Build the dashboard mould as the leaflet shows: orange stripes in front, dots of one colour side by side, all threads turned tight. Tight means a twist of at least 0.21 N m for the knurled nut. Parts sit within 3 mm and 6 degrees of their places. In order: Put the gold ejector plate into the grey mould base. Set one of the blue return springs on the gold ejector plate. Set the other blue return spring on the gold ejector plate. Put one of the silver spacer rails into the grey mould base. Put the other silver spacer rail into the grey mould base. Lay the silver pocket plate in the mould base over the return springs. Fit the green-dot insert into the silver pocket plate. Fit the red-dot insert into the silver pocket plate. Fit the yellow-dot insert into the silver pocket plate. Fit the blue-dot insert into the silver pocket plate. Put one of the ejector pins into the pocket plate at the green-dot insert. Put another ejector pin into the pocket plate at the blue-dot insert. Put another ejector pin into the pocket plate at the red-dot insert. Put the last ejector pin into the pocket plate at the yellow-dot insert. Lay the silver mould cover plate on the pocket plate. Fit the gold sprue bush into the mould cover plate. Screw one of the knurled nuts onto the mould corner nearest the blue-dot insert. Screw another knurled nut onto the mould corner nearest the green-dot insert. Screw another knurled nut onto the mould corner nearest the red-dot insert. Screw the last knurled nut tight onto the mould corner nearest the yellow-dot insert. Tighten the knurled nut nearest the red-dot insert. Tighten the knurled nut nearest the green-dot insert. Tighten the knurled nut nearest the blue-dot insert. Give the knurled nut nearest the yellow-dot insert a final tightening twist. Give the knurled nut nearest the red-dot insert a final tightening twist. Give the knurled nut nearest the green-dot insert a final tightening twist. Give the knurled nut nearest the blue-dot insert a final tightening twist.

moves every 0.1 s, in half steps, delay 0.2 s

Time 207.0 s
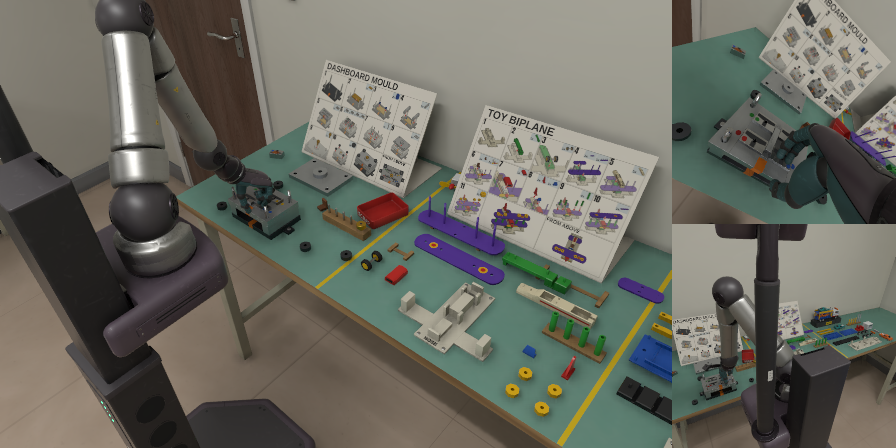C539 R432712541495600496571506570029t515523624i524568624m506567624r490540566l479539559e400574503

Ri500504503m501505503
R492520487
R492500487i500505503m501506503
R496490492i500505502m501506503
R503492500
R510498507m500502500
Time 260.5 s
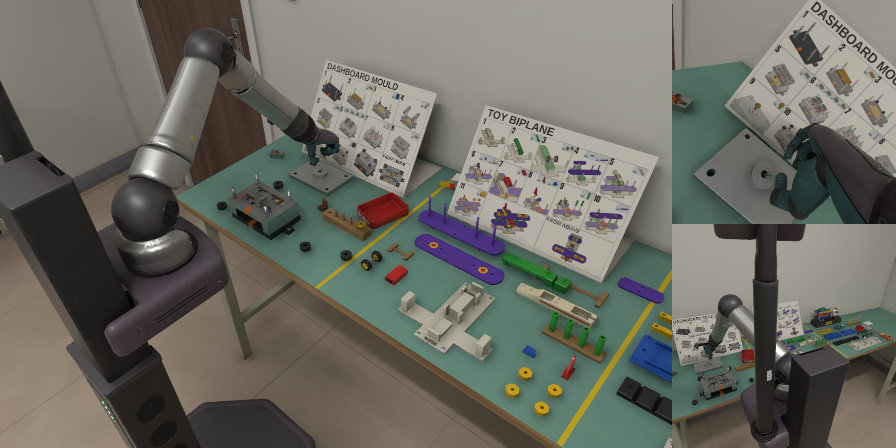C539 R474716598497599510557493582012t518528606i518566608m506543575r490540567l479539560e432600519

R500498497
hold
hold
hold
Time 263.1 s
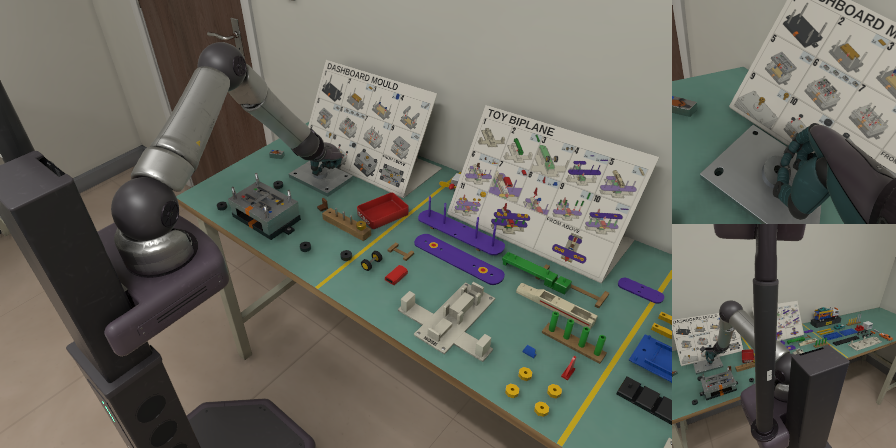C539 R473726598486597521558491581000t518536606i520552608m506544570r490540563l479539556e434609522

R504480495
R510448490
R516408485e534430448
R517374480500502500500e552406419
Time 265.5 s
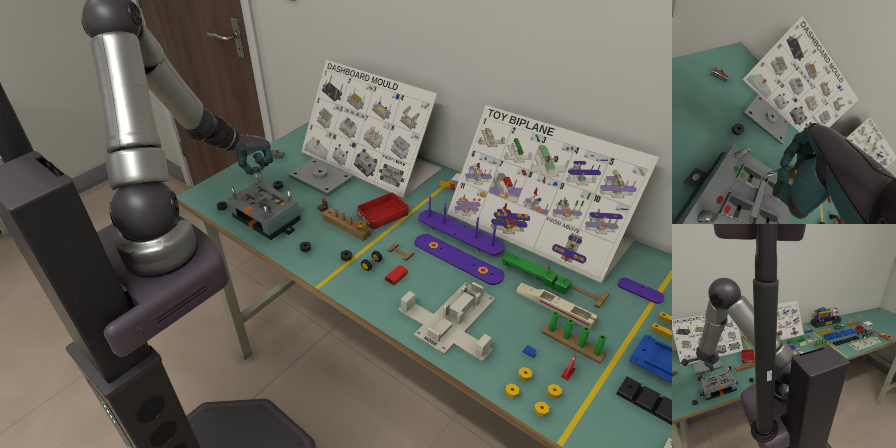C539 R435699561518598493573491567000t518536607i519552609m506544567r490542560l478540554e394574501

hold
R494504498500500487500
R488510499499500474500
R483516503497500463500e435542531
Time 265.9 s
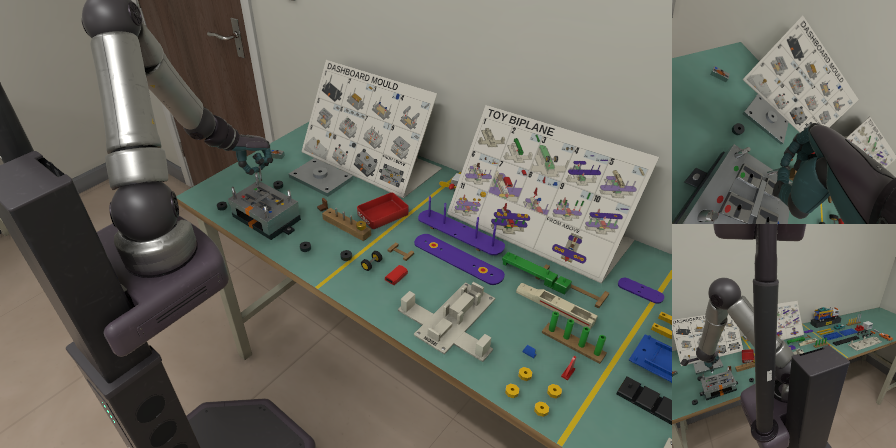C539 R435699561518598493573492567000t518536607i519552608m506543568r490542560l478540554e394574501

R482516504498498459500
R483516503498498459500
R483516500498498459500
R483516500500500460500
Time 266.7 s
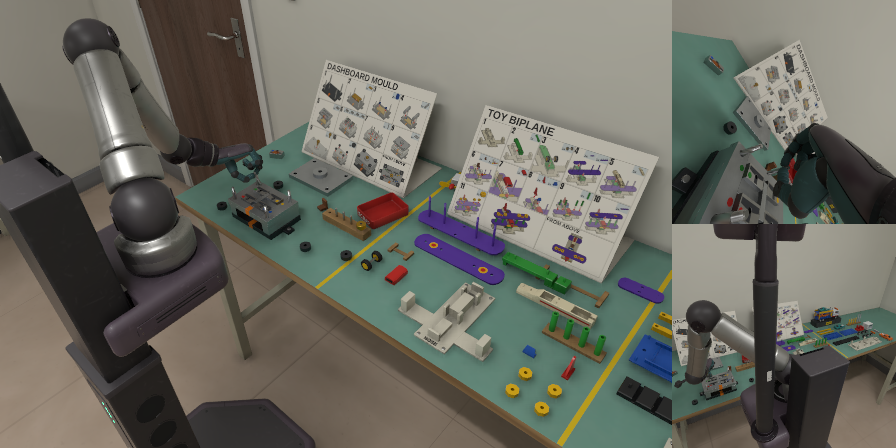C539 R432704562555583491564465568000t518536607i519552608m506543568r490542560l478540554e375589510

R498508496
hold
hold
hold
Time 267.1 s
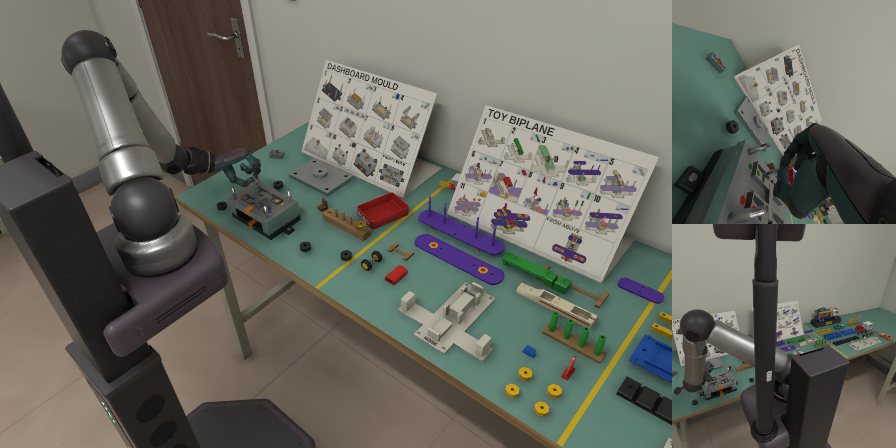C539 R431707562560579491562461568000t518536607i519552608m506543568r490542560l478540554e372594513

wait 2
R502500497
R501502496
hold
R497504498
hold
R494504498
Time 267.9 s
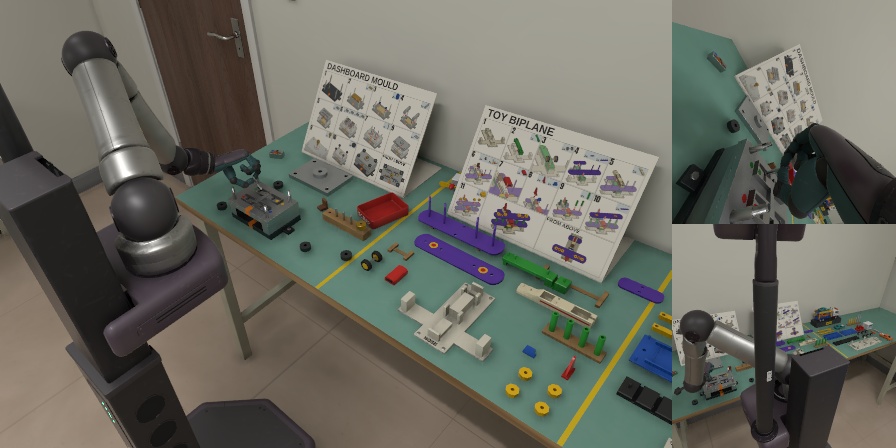C539 R431707562560579491562461568000t518536607i519552608m506543568r490542560l478540554e372595513

R494502498
R494502498
hold
hold
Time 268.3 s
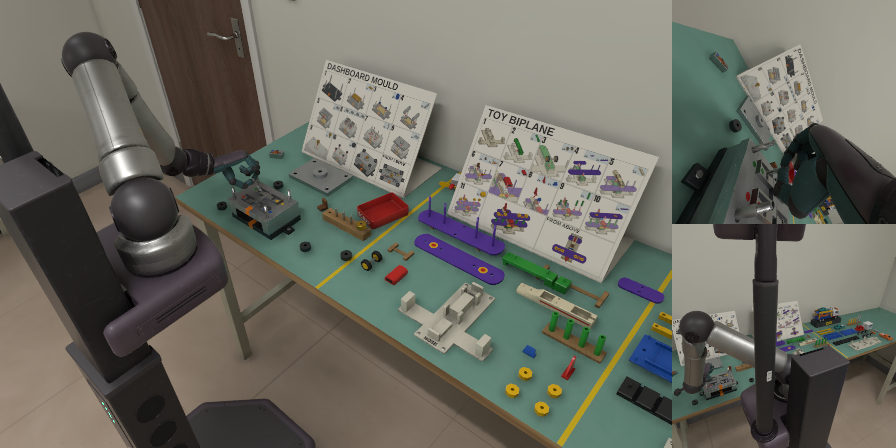C539 R430708562560579491562461568000t518536607i519552608m506543568r490542560l478540554e372595513

hold
hold
hold
hold
hold
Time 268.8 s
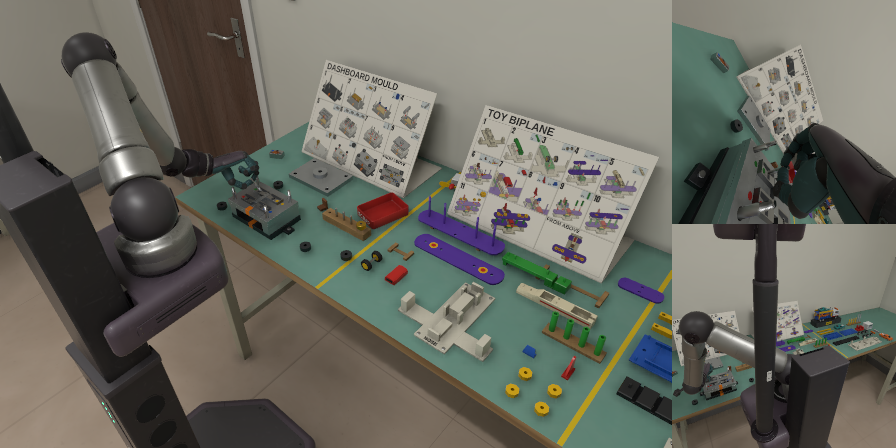C539 R429708562560579491562461568000t518536607i519553608m506543568r490542560l478540554e371595513

R503498500496500512500
R506498499493502522500
R510496500495502531500
R511496498498500533500
R512496497502500534500
R512496494503500532500e541464485
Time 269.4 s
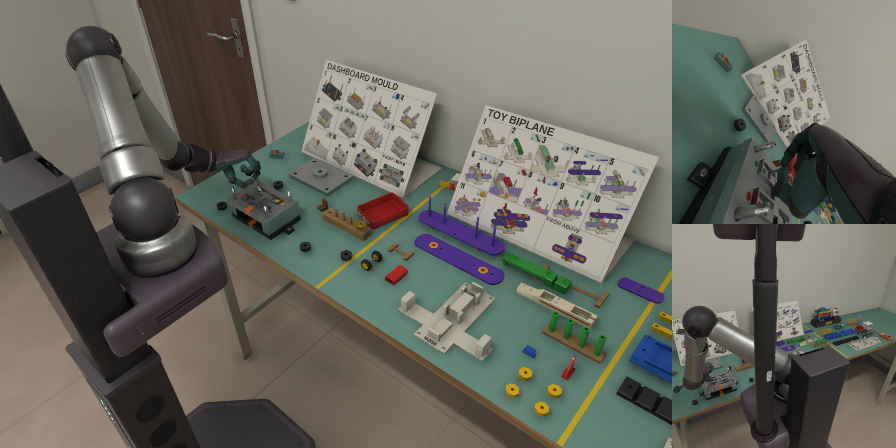C539 R430708563552584488565469569000t518536607i519553608m506543568r490542560l478540554e376591513

R512498494503500532500e538470486
R514500495503500530500
R512500497503500530500
R511500498504500525500
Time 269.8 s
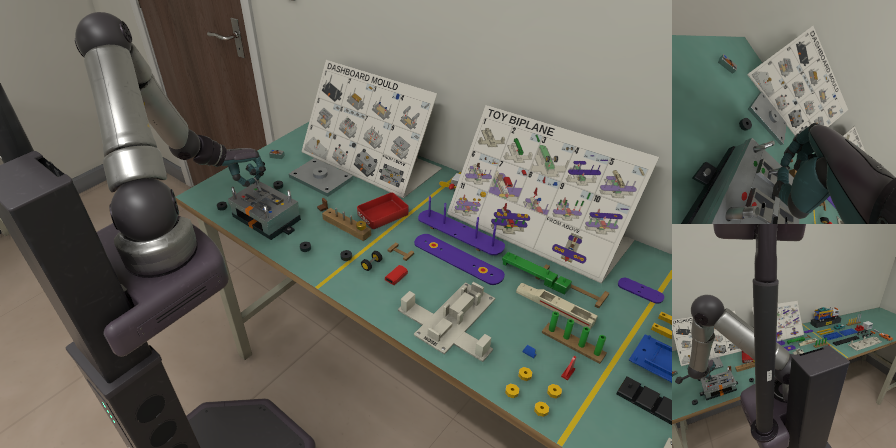C539 R431708562535593489570481569000t518536607i519553608m506543568r490542560l478540554e384585510

R507500498503500517500
R502500497501500508500
hold
R500498497
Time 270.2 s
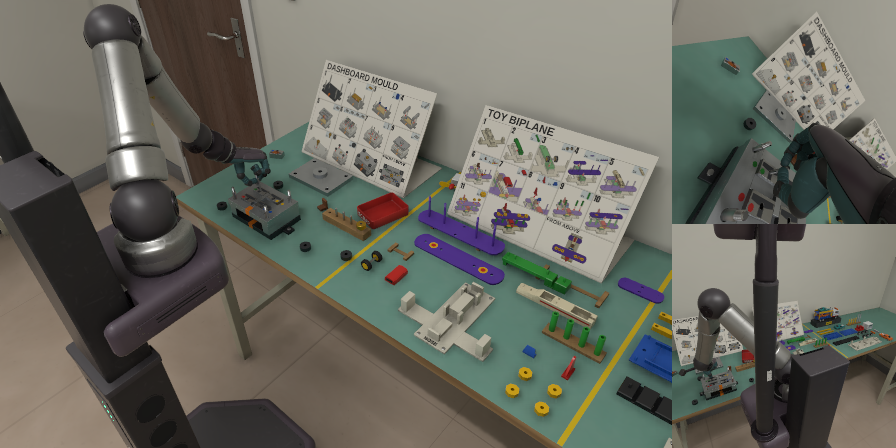C539 R433709562521597491572491568000t518536607i519553608m506543568r490542560l478540554e390582509

hold
hold
hold
R502504497
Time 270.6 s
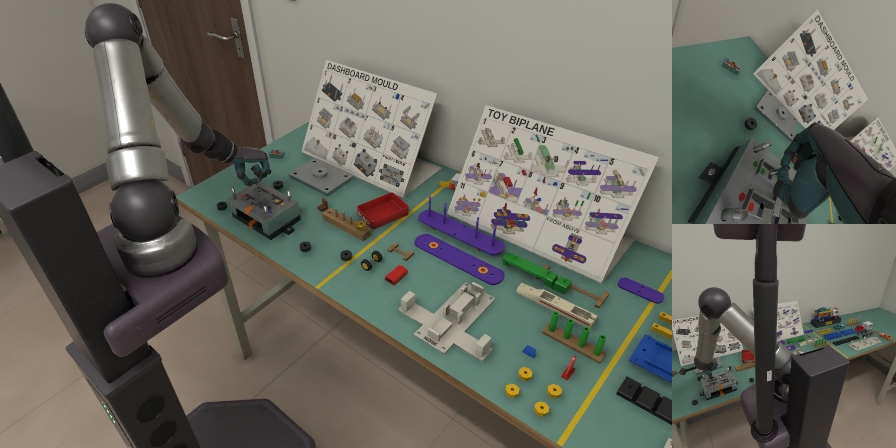C539 R433709562520598491572491569000t518536607i519553608m506543568r490542560l478540554e390582509

R504508495
R504516495
R502518497
R501522498
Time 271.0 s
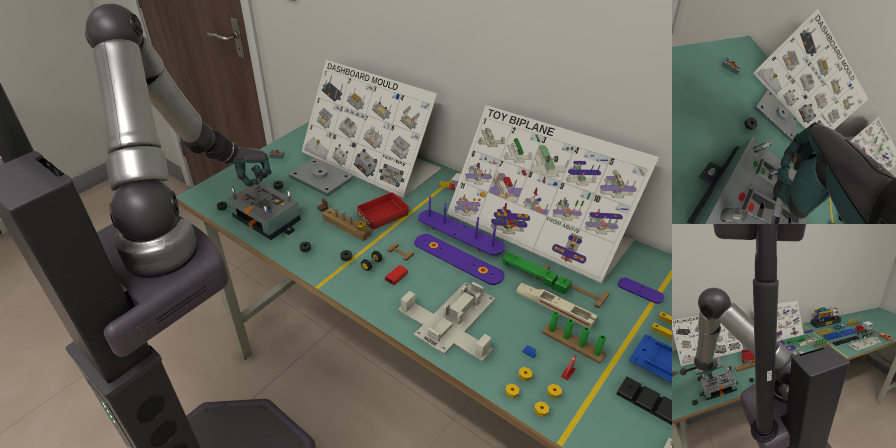C539 R433710562520598491572491569000t518536607i519553608m506543568r490542560l478540554e390582509

R501520498
R501514498
hold
hold
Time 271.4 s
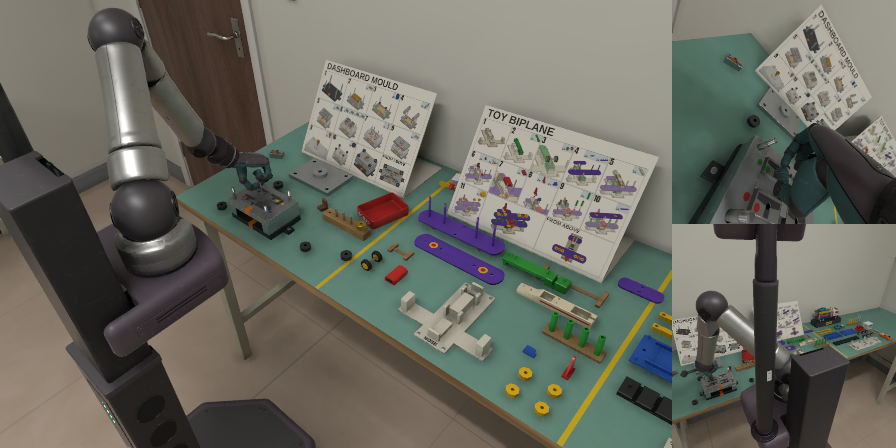C539 R433713562520598491572491569000t518536607i519553608m506543568r490542560l478540554e389585511

hold
R500500497t500502499i501497498
Rt500501500i500499500
Rt500499500i500501500
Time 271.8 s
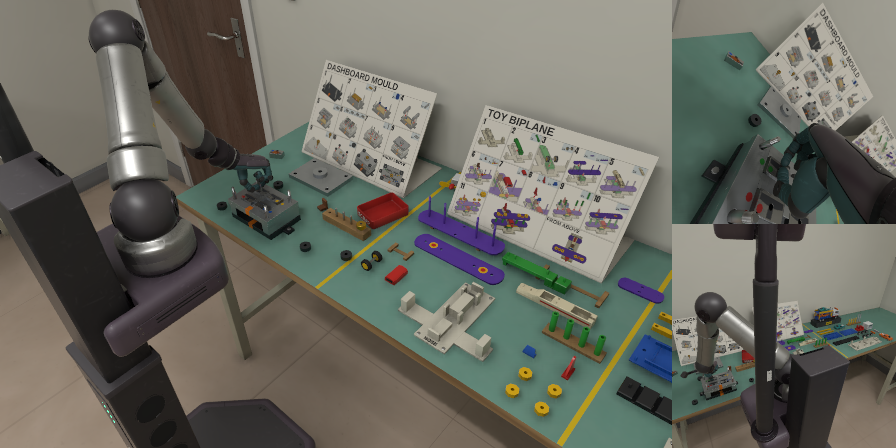C539 R433714562520598491572491568000t518536607i519553608m506543568r490542560l478540554e389586512

R501494496
R504466495t500497500i500503500
R513436492t500495500i499505500
R546426482503498502500t500493501i499510499m500500502r500500502l500500502
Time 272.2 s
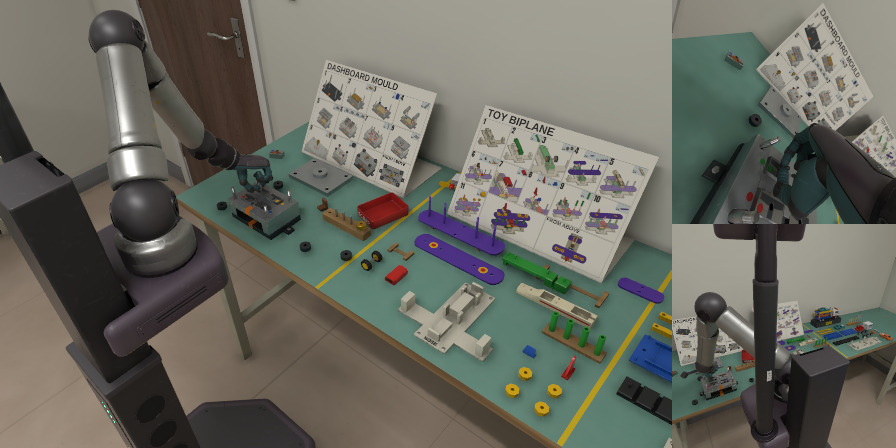C539 R433714562520598491572491569000t518535607i519554608m506543568r490542560l478540554e389586512

R587438467506498505500t500496500m500499503r500500503l500500503
R620460455508496509500t500499500m500499503
R635478448510496510500m500500504r500500502
R638492445510496513500m500501503r499500502l500500502
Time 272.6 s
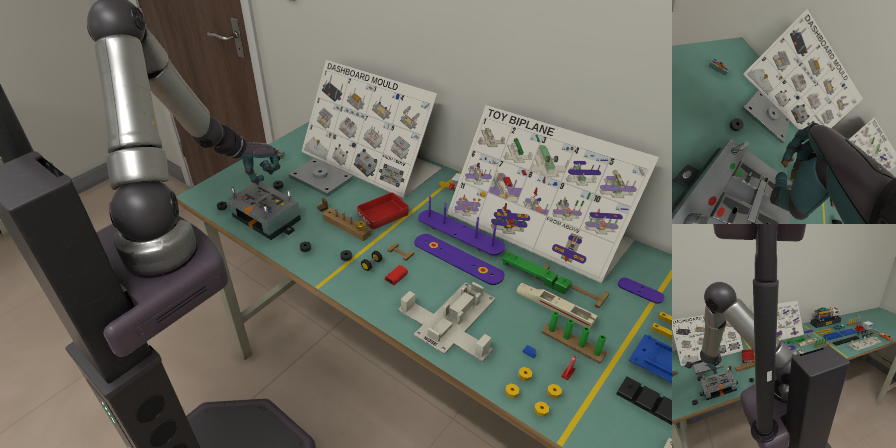C539 R442703559519598493572491569009t517529607i518563608m506543570r490542562l478540557e394578505

R636500444512496511500e651486467
R638512445512494511500r500499501e658500465
R639526446512494511500m500500501r500499501l501499501e658518465
R620546452510494510500e652534473
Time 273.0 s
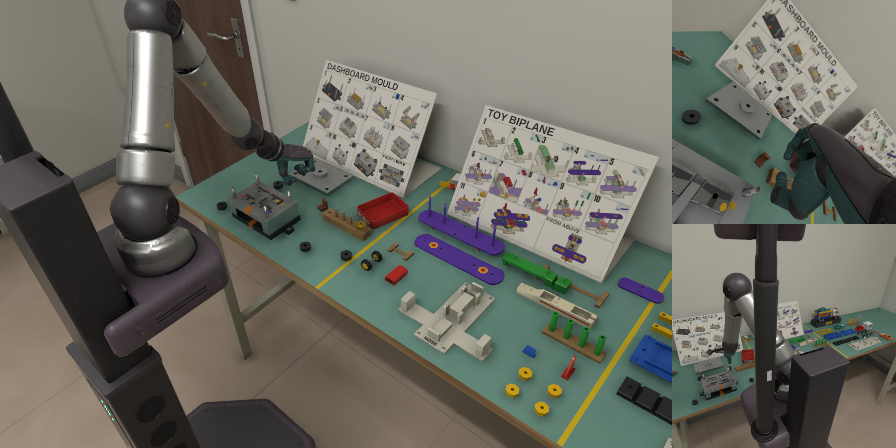C539 R465702551513599500571491570009t517530607i518564608m506543574r490542564l478540559e413574501

R589564464508496509500r500499501e635548483
R551558478508496506500e595546493
R523536489505498504500e554530498
R508512496e520512500
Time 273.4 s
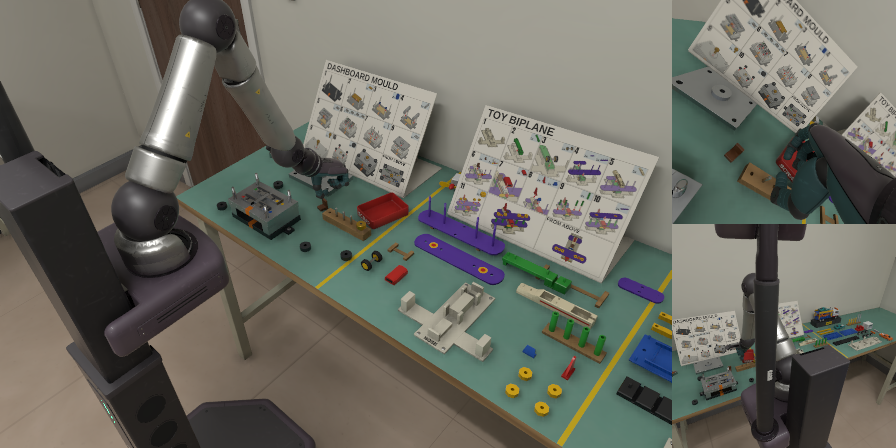C539 R484710544507600505569492572009t517530607i518564608m506543574r490540565l479539559e438578496

hold
hold
hold
hold
R500520497500498500500
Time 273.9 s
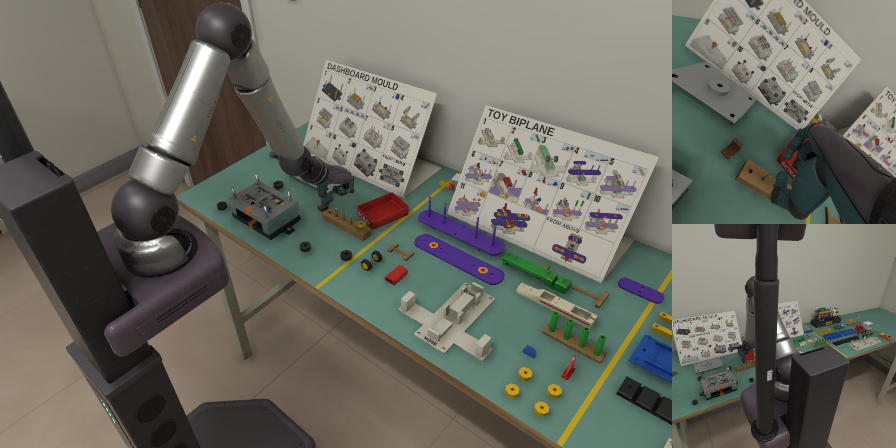C539 R485713544506600506569491572009t517530607i518564608m506543574r490540566l479539560e445582496

R500540497
R501554496
R501552498t500505499i500495500
R500540497
R498528499t500504500i500495500
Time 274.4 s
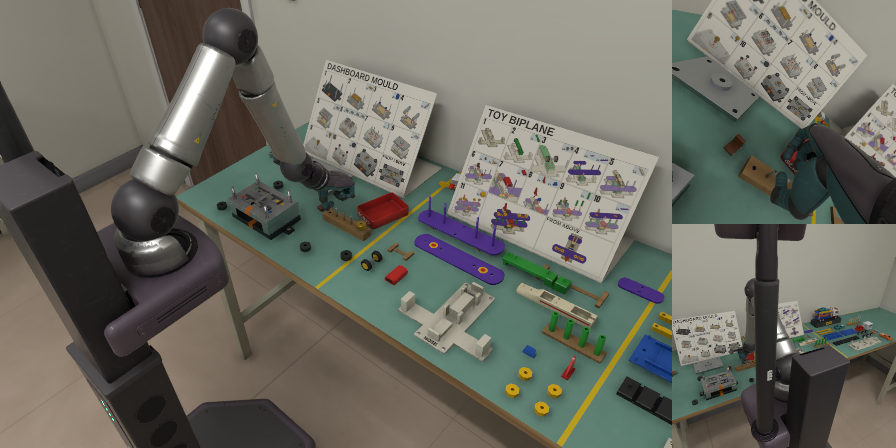C539 R486718544506600506568492573009t517530607i518564608m506543574r490540566l479539560e447586498

R500516497i501495500
Rt500501500i501495500
Rt500502500i501495500
Rt500503500i500495500
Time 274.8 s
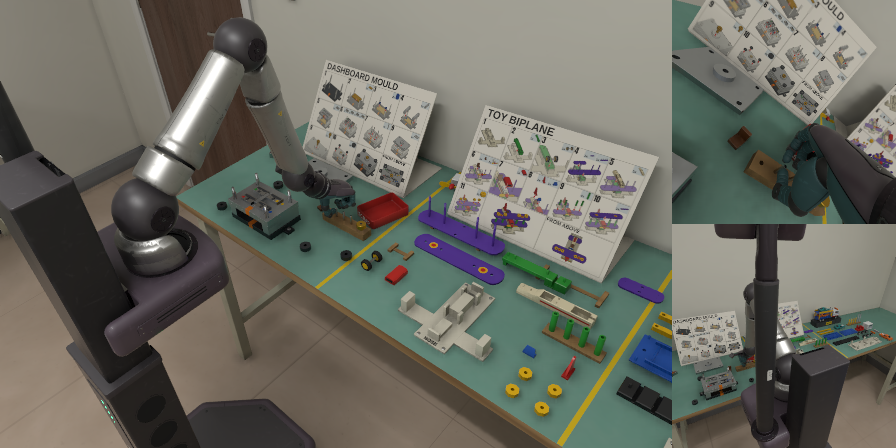C539 R486724544506600506568491573001t518535607i518558608m506543574r490540566l479539560e450591501

Rt500501500i500496500
Rt500501498i500499498m500500499
Rt501502497i501498497m500500497r500500497l500500497
Rl501500497
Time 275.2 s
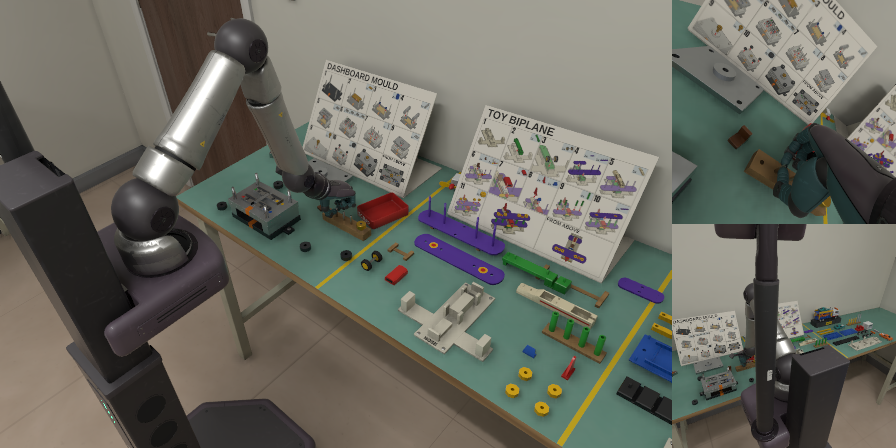C539 R486725544506600506568491573000t517536607i519554609m506543574r490540566l479539560e450591501

Rt500504499i500496499m500500497r500500497
Rm500500497r500500497l501501498
Rm500500497l500500498
Rm500500497r500501497l500500498
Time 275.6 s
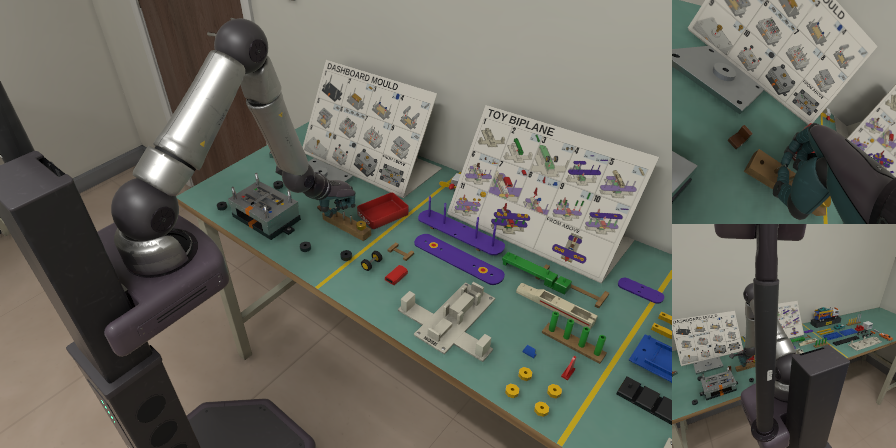C539 R486725544506600506568491573000t518536606i519553607m506543571r490540562l479539557e450591501

Rm500500497l500501498
hold
R498480499
R498448499i501497498m500501499r500501499l500501499
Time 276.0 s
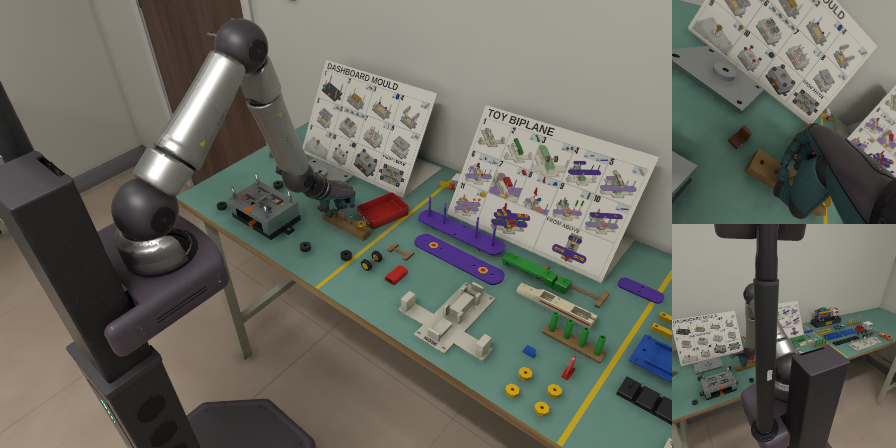C539 R486725544506600506568491573000t517536606i519553608m507543567r490541559l479540554e450591501

R494406498
R485370497498500499500
R461360499496500495500
R428370499493500492500
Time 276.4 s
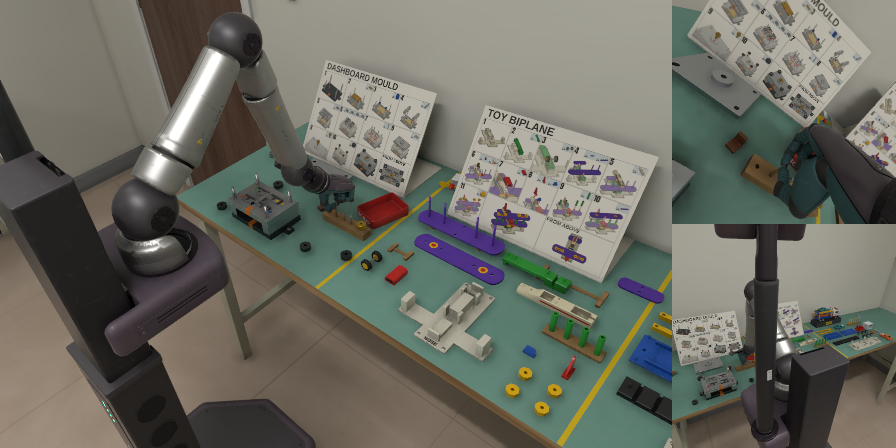C539 R485718544506600506568491573000t517536606i519553608m507544566r490542558l478541553e447585498

R390402501492500491500e337430479
R360442501490500490500e336456493
R343476501488500489500e344476502
R336496500488500489500e358490504
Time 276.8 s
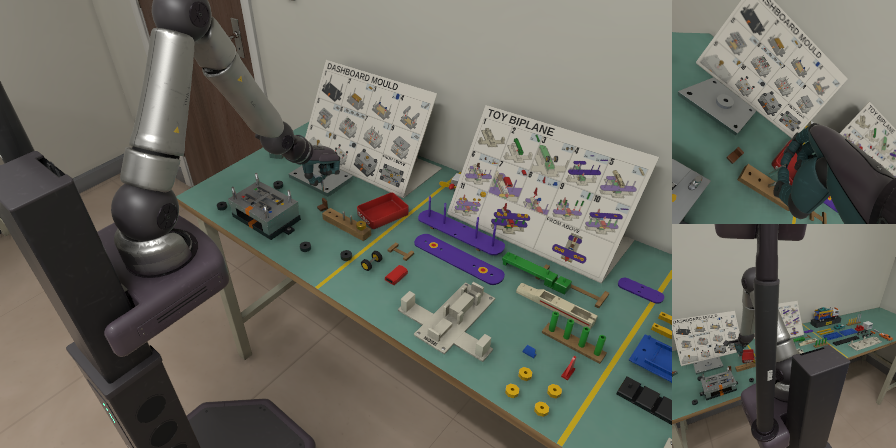C539 R476696544509599504568491573000t517536606i519553608m507544566r490542558l478541553e426569491

R347510499488500489500e372502505
R371528497492500491500e400516518
R408538494493500492500
R449530495
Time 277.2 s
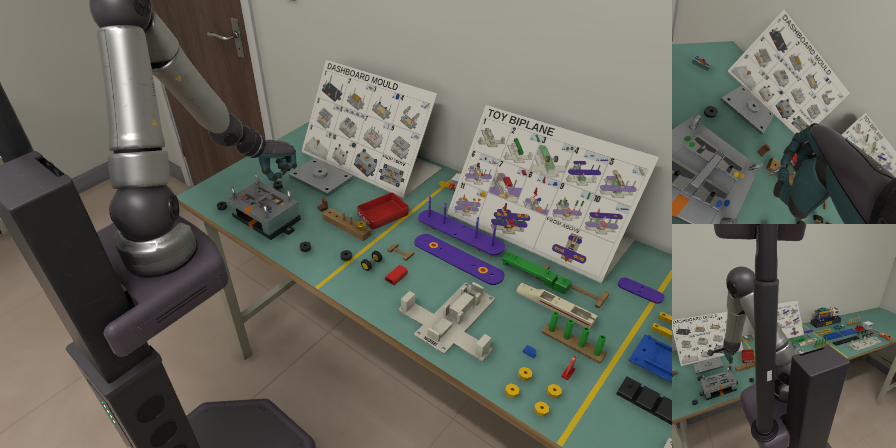C539 R447694544517599497567491574000t517536606i519553608m507544566r490542558l478541553e397567492

hold
hold
hold
hold
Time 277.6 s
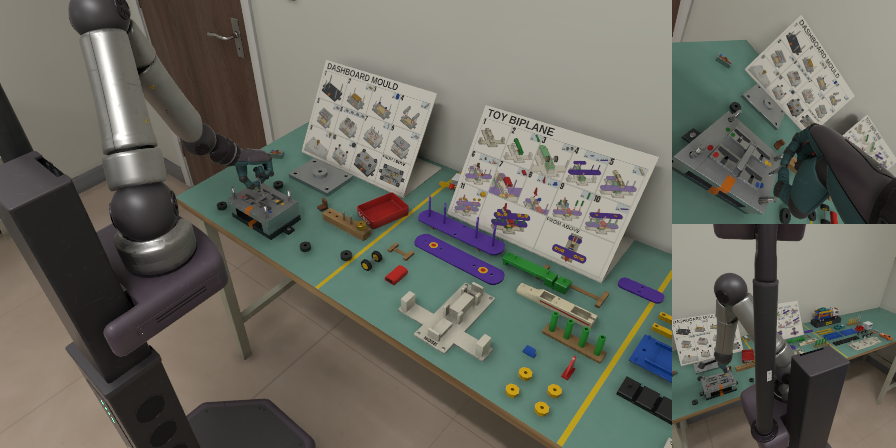C539 R438699544519598495567491574000t517536606i519553608m507544566r490542558l478541553e393569495

hold
hold
R495508496507500488500
R488514496512498474500
R482522494517496463500
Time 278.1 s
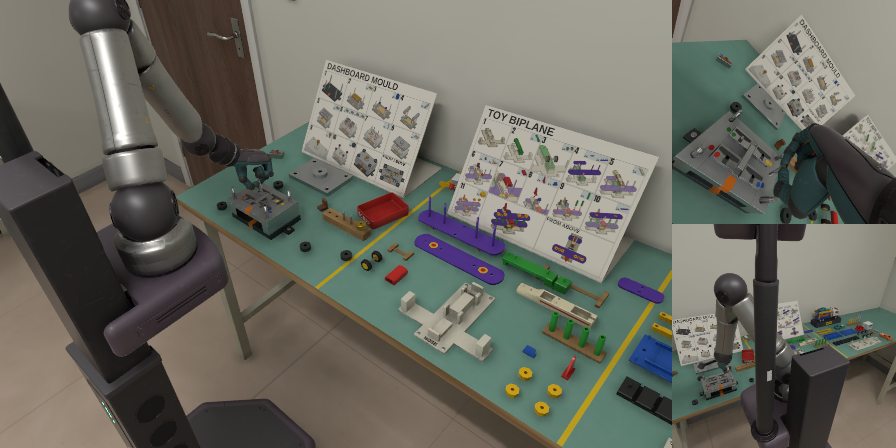C539 R438699544519598495567491574000t517536606i519553608m507544566r490542558l478541553e393570495

R481522496520496460500
R482524497521496458500
R484524495521496461500
R486524495516496472500
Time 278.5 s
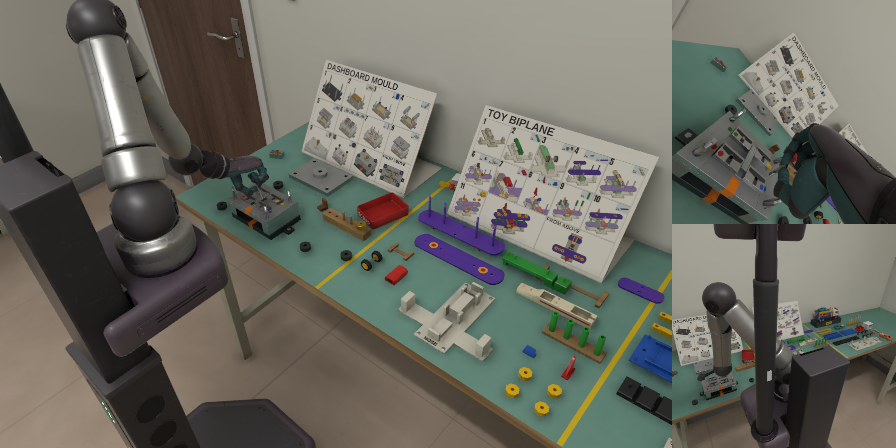C539 R436702544538592504562471573000t517536606i519553608m507544566r490542558l478541553e386576501

R491524496
R495516496
hold
hold
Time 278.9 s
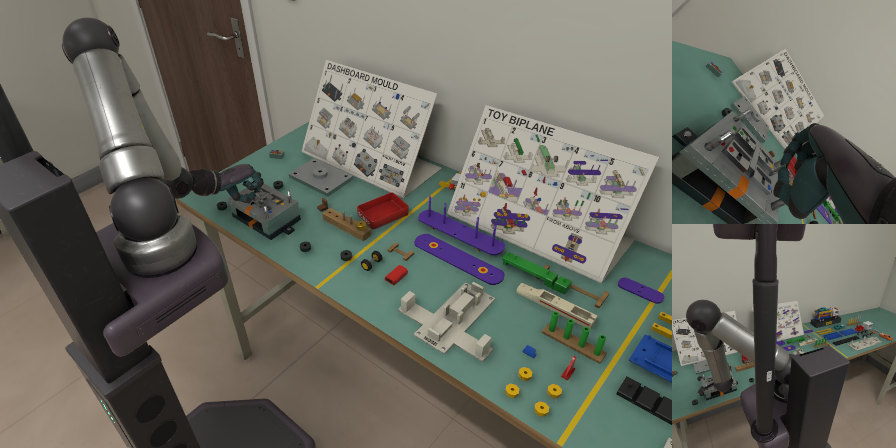C539 R434706544552585512555456571000t517536606i519553608m507544566r490542558l478541553e377587510

R500500497
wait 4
R500500497t502503499
R500502497
R497504498
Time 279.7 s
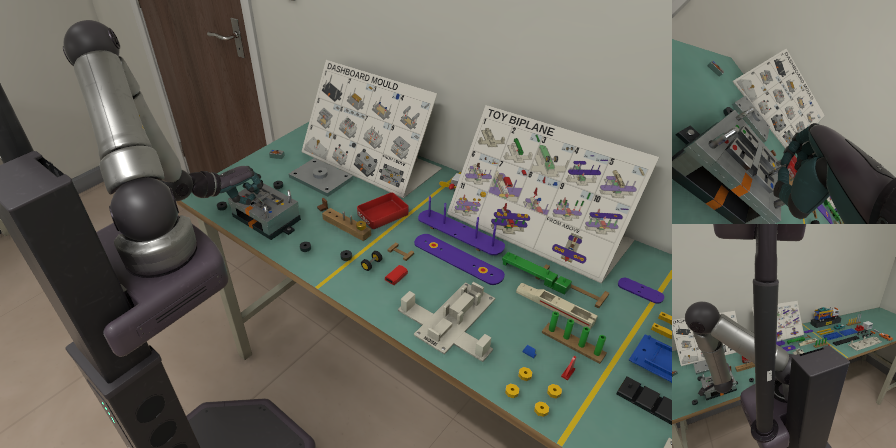C539 R434707544552585512555456571000t517536606i519553608m507544566r490542558l478541553e376589511

R495504496
R492504497
R494502495499500502500
R500500497499500512500
